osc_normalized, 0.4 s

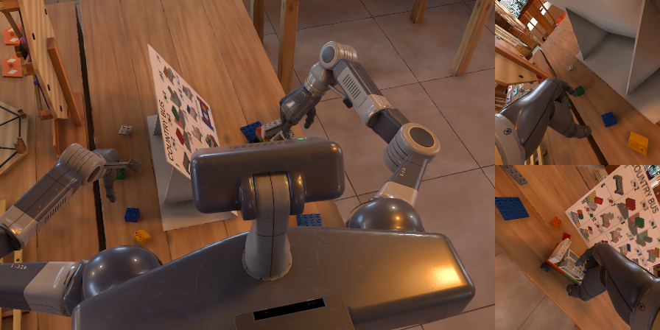R 602 -228 111, 16 -7 -98, -28 95 -12, 29, tips 15 16 124, 15 77 126, 6 43 75, -10 40 66, -22 39 60. L 523 258 112, 0 0 -100, -98 18 0, 48, tips 15 -3 124, 15 -90 125, 6 -43 74, -10 -40 66, -21 -39 59. Base. Camera -319 101 1129, 63 -13 -77, -21 -98 0

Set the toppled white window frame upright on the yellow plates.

[-0.005, 0.009, -0.026, 0.000, 0.000, 0.000, 0.39, 0.000, 0.000, 0.000, -0.007, -0.003, 0.000, 0.000, 0.000, 0.000, 0.000, 0.000, 0.000, 0.000, 0.000, 0.000, 0.000, 0.000, 0.000, 0.000, 0.000, 0.000, -0.02, 0.000, 0.000, 0.000, 0.000, 0.000, 0.000, 0.000, 0.000, 0.000, 0.000, 0.000, 0.000, 0.000, 0.000, 0.000, 0.000, 0.000, 0.000]
